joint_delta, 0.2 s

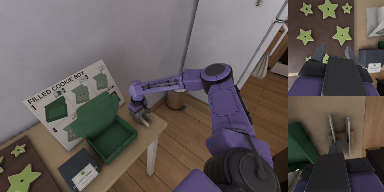R joints 103 54 52 91 -62 -74 47, 526 -327 30, 0 0 -100, 12 -99 0, 3. L joints 151 73 27 132 56 71 -143, 477 291 188, 47 0 -88, 0 -100 0, 66. Torso joints 808. Base. Head -38 44. Camera 115 -50 668, 57 -44 -69, -61 -79 0

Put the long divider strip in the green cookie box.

R526508498514515477509502 L501501499501499501499500 B500500500
